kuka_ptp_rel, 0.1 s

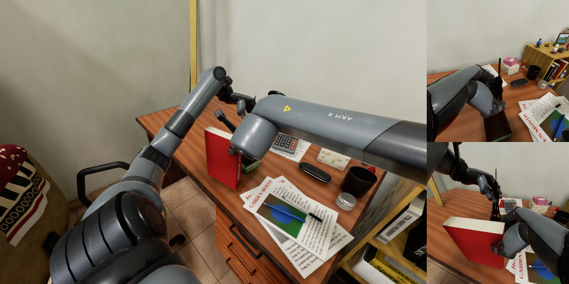R joints 113 6 -81 73 -112 54 -67, 439 362 203, -3 56 -83, 100 6 1, 26, tips 16 29 123, 26 70 125, 6 72 125, -14 66 121. L joints 26 59 16 87 88 -87 16, 596 427 223, -3 -61 -79, -100 5 -1, 20, tips 17 -27 123, 25 -63 125, 6 -64 124, -14 -62 121. Torso joints 510. Camera 106 68 542, 52 63 -58, 77 -63 0

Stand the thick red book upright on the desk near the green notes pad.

R: PTP_REL {A1 -0.50, A2 -0.63, A3 -0.17, A4 -0.89, A5 -0.16, A6 -1.08, A7 -0.72}
R: GRIP(11.0)
L: GRIP(5.2)
